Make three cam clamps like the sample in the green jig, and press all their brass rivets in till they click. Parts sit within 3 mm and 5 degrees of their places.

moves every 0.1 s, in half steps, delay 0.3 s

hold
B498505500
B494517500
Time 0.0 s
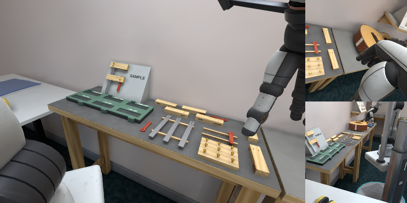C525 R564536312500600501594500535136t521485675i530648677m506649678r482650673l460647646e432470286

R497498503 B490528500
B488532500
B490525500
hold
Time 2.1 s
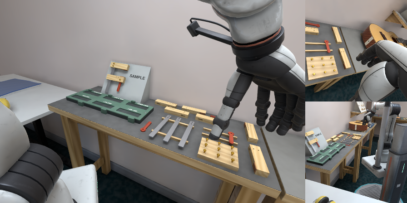C525 R555547322500600501594500535136t521484675i530648677m506649678r482650673l460647646e423482297

hold
Rm500499500
Ri498500500m500483501r500491501l500499501
Ri495500500m500438481r500454496l502475509
Ri493500499m502419447r502414462l507431500
Ri494500499m503436436r503423433l510412463
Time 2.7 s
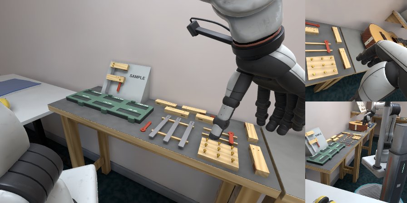C525 R555547322500600501594500535136t521485675i530648677m506648678r482650673l460647646e423482297

Rm503473452r503458429l507438436
Rr501491458l503477441
Rm501498491r501499485l500499471
Rm500500494r500500497l501500495
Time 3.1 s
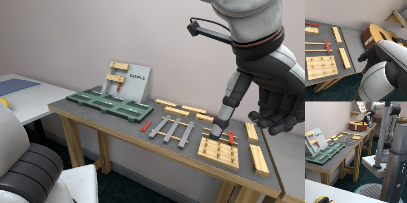C525 R555547322500600501594500535100t521484675i522648676m508564621r484560622l469563630e423482297

Rr500500498l501500497
Rm500501498
R499500502t500501500l501500498
R497502511500502500500l500501499
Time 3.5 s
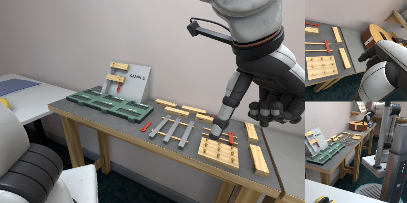C525 R555547322500600500594500535099t521484675i522648676m509561607r486557595l470554588e423482297

R494506524502506500500
R488512544504510501500
R483518564504512501500
R480526585506516500500
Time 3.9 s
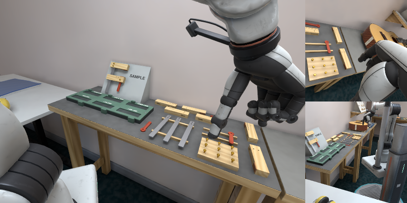C525 R555548324499600501594500534098t522485675i522648676m509562606r486557594l470555585e423482297

R476530601509520502500
R472532610509522502500
R471534615508522500500
R472534618510524499500
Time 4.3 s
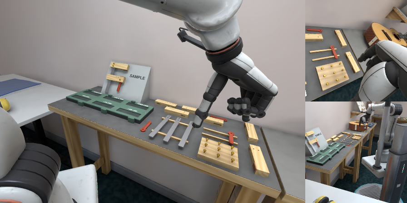C525 R551553340498600505597500523098t521485675i522648676m509562606r486557594l469556585e422482294

R472534616513524501500
R472536618513524501500
R474534616512522499500
R470534619512522499500
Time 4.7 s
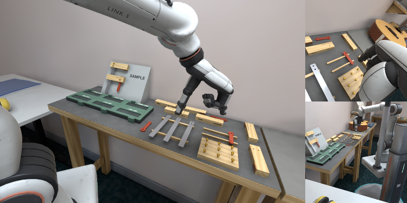C525 R545560366499599510600500504098t521485675i522648676m509562606r486557594l469556585e428481292

R470534617511524501500
R472536616510524499500
R472536618512522499500
R470534617512522499500
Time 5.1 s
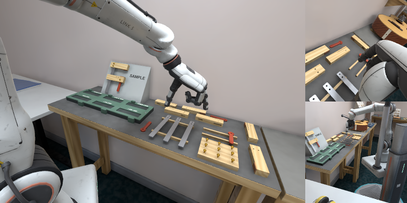C525 R538568393503599517599500486098t521485675i522648676m509562606r486557594l469556585e440480300

R470534617510522498500
R472534610510522498500
R474532601510520498500
R478526586508516498500
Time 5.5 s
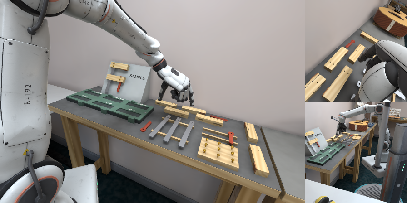C525 R532576419508597522595500468098t521485675i522648676m509562606r486557594l469556585e449484319

R482520567508512498500
R488512542506508499500
R492506525504504499500
R497502511
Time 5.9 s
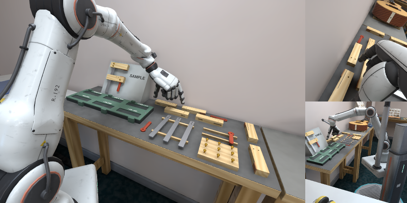C525 R527583441513596525589500454098t521485675i522648676m509562606r486557594l469556585e453492340

hold
hold
hold
hold
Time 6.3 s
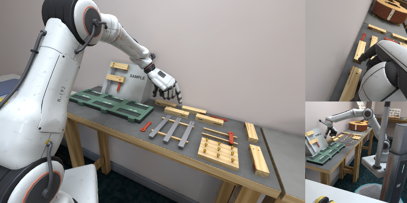C525 R526585446515595527587500451098t521485675i522648676m509562606r486557594l469556585e454496346

hold
R501496496
hold
R499496496
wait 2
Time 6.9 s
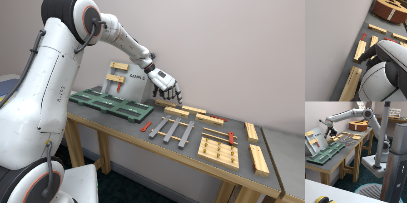C525 R526585446515595527587500451098t521485675i522648676m509562606r486557594l469556585e454496346

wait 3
R501506496
R501514496
R503526495
R502534493
R500530494
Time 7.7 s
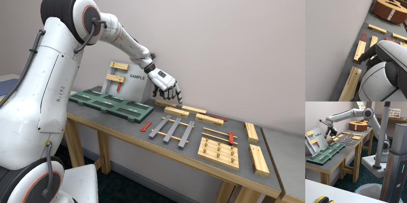C525 R526585446515595527587500451098t521485675i522648676m509562606r486557594l469556585e454496345

R499518496500500500500
R500506498
R500502498
hold
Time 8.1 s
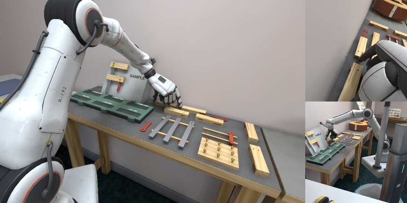C525 R526592445515595527587500451099t521485675i522648676m509562606r486557594l469556585e455497347

Rt500510502i500488502
hold
Rt500504501i500489501
Rt500505501i500495501l501500499
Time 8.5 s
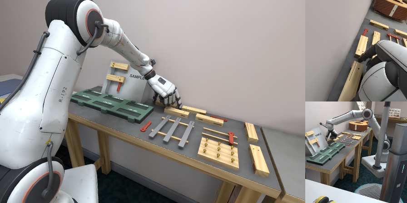C525 R526593445515595527587500451098t521485675i522648676m509562606r486557594l469556585e455497347

Rt500513503i500487503m500500496r500500496l501500497
Rt500524504i500481504m500499495l501501496
Rt500524503i500478503r500500496
Rm500500495r500500496l501501496
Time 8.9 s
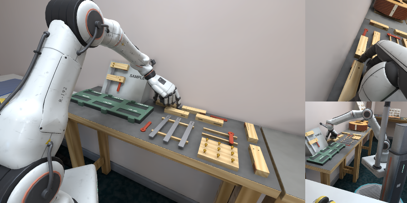C525 R526593445514595527587500451089t522490676i522639677m509562605r486557594l470556585e455497347

Rm500500495r500500496
Rr500501496l501501497
Rm500500496r500501496l500501497
R497494497m500500496r500501496l500501497
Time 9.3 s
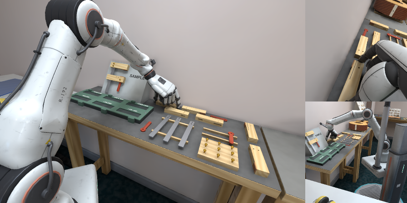C525 R526593445515595527587500451086t521492677i521639678m509561599r486557588l470557580e455497347

R497488497
R489478490m500501496r500501496l500501497
R475466484
R458454471500498500500
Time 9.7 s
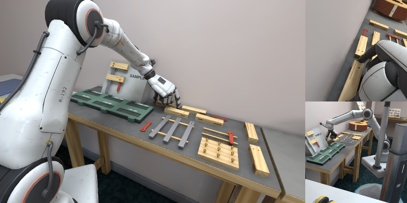C525 R526593445515595527587500451086t521492677i521638678m509561593r486558584l469558576e455497347

R443448461m500502498r499502499l500501498
R427450448498498500500
R413458440
R403474436497498503500r500502499
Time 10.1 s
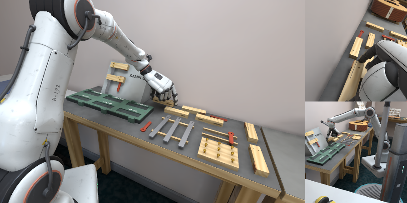C525 R519585441514595527588500452087t521492677i521638678m509562590r486559580l469559573e452493342

R398490433
R400506430497498503500
R405518435497496503500
R415526441
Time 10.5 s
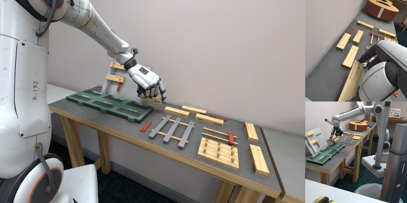C525 R500578427514595527589500454087t521492677i521638678m509564589r486561580l469560572e443485327

R435528455497498503500
R450526465
R467518477
R482510486
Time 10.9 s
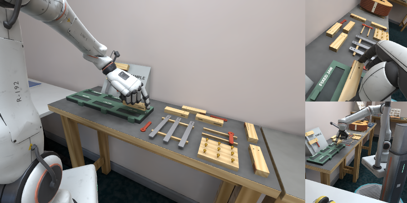C525 R480582414513596526590500456087t521492677i521638678m509564589r486562579l469560572e438482313

hold
hold
hold
hold
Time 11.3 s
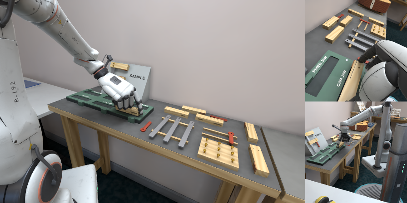C525 R474585410513596525590500456087t521492677i521638678m509564589r486562579l469560572e437481310

hold
R500500498
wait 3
R502500500
R502502501500500498500
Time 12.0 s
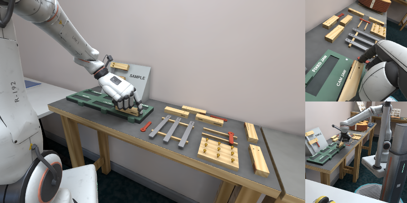C525 R474585410512596525590500456087t521492677i521638678m509564589r486562579l469560572e437481310

R502504501499500496500
R500504500
R500504502
R499502504
R499502504
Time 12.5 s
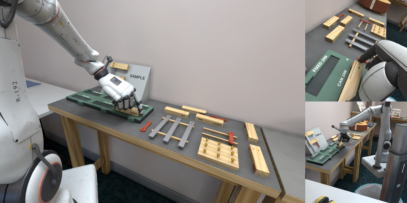C525 R474586411514596524590499456087t521492677i521638678m509564589r486562579l469560572e437481311

R500502502
R502504500504500499500
R501508496508500500500
R500510494510500499500
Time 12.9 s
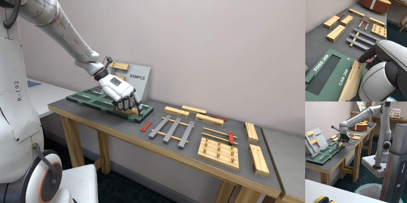C525 R474587411514596524590498456087t520493677i521639678m509564589r486562579l469560572e437482313

hold
R500498500498500500500
hold
hold
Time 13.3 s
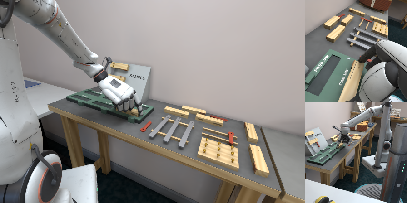C525 R474588411514594530590501456087t521493677i521639678m509564589r486562579l469560572e437481311

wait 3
Rt501516503i501483503
Rt500505501i500494501
Rt500499500i500501500
Rt500499500i500501500
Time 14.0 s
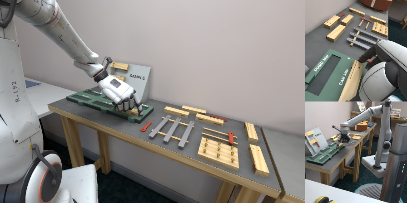C525 R474588411513595528590501456087t520493677i521639678m509564589r486562579l469560572e437481311

R501500498t500498500i500501500
R501500498t500498500i500501500
Rt500496499i500505499m500499503r500499502l500499502
Rt501497499m500499508r500500505l501496504
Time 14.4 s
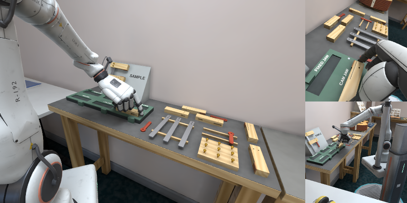C525 R474588411513595529590501456091t520490676i521642677m509564589r486562579l469560572e437481311

Rt501498500i501503500m500499508r500499506l500498506
Rt501500500m500500509r500495507l501498508
Rm500500508r500497508l501499507
Rm500499507l501499505
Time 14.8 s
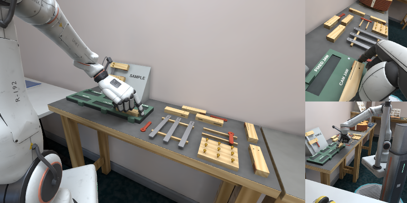C525 R474588411513595529590501456097t520487676i521646677m509563594r486561583l469557575e437481311

Ri500499500r500501504l501499503
Rm500499502r500500503l501500502
hold
hold
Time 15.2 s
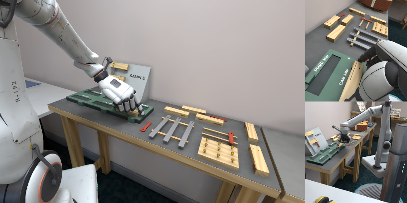C525 R474588411513595529590501456096t521487676i522646677m509562604r486558591l469556583e437481311

hold
hold
hold
hold
hold
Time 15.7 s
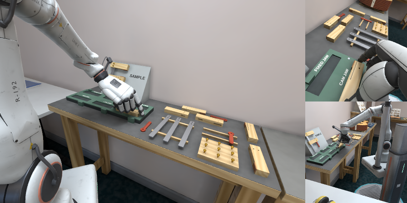C525 R474588411513595529590501456095t521487676i522645677m509562605r486557594l470556584e437481311

hold
hold
hold
Rt500501501i500499501
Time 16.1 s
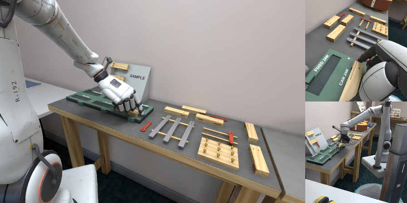C525 R474588411513595529590501456095t521487676i522645677m509562605r486557594l470556584e437481311

R500492498504500501500t500498499i500503499
R501486496506500500500
R512478497
R525476502i500501500
R547474507
R568476510
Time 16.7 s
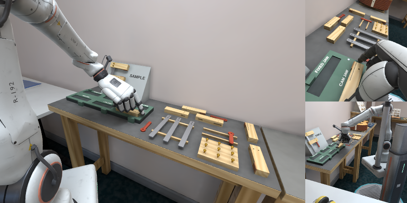C525 R474586411513594531590502456098t521485675i522648676m509562605r486557594l470556584e437481309

R592484514500500500500
R610490520
R619496521
R627496521501498498500
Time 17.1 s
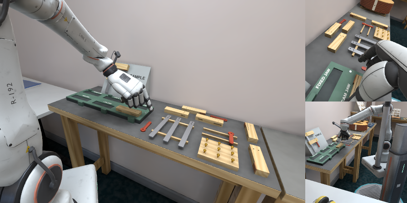C525 R486581413513594531590502456098t521485675i522648676m509562605r486557594l470556584e438481308

R627498520
R627498521
R627500521501500496500
R625504522
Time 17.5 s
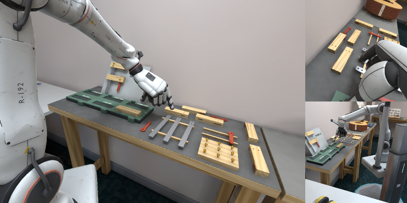C525 R513580419511595531590503457098t521485675i522648676m509562605r486557594l470556584e443482316

R619508521501500498500
R615512521501498498500
R593512516
R575512512501500496500
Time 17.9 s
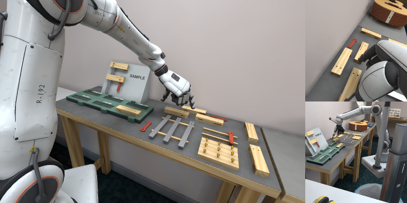C525 R541581424511595530591503458098t521485675i522648676m509562605r486557594l470556584e453486326

R550508508
R530506505
R513502501
R502500500
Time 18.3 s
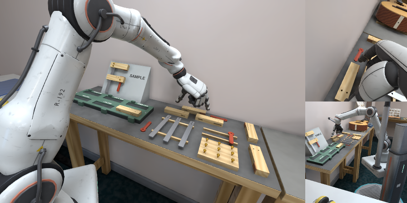C525 R560584428510595530591503459098t521485675i522648676m509562605r486557594l470556584e464493335

hold
hold
hold
R500498498
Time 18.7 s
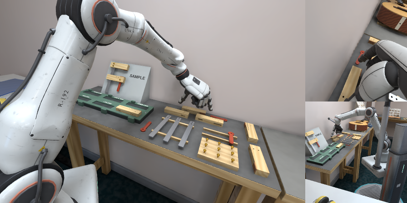C525 R563585429511595531591502459098t521485675i522648676m509562605r486557594l470556584e466495337

R500502498
R500508498
R500516498498500499500
R500526500496500499500
R500528500
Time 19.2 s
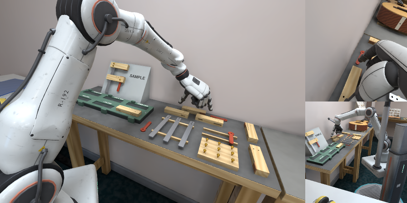C525 R563586429512594531591502459098t521485675i522648676m509562605r486557594l470556584e466495337

R501522498
R499510496
R499502496
hold
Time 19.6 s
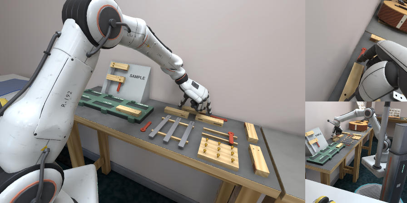C525 R563591429512595528591501459098t521485675i522648676m509562605r486557594l470556584e467496339

R500498498
Rt500508502i500495502
Rt500513502i500489502
Rt500502501i500489501
Rt501499501i500498501
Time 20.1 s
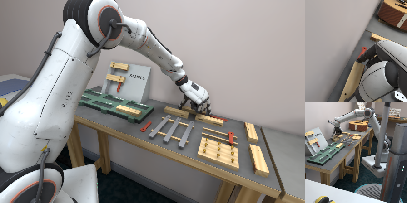C525 R563593429512595529591501459098t521485675i522648676m509562605r486557594l470556584e468497340

Rt500507503i500492502m500500498r500500498l500500499
R500498498500500498500t500517504i500486504m500500495r500500496l500500496
Rt499522504i500478504r500500496l501500496
Rt500524505i500483503m500500495r500500496l501501496
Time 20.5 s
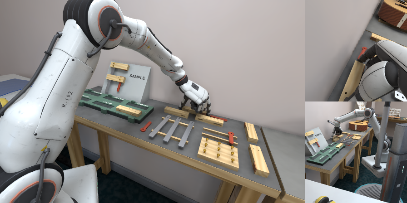C525 R563593429512595529591501459092t522488676i521642678m509562605r486557594l470556584e468497340

Rm500500496r500500496l501501496
Rt500522505m500500496r500501496
Rm500500496r500501496l500501497
Rm500500496r500501496l500501497
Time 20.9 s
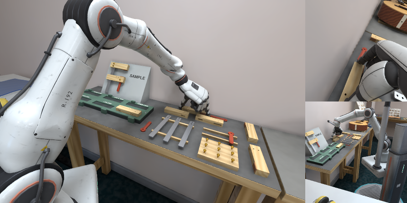C525 R564592429513595528591500459090t521489676i522638679m509562599r486557589l470556580e467497340

Rm500500496r499501496l500501497
R493496498m500500496r499501496l500501497
R485486498
R469470500500502500500m500501497r500502498l500501498
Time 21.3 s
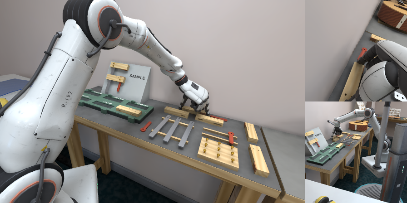C525 R564592429513595528591500459090t521489676i522638679m509562594r486558584l470558575e467497340

R452454498t501524504i500486502m500502498
R427448498t501518503i500486502r500502499
R407446499500500500500t500505501i500499500
R389452501500502500500t500501500i500502499
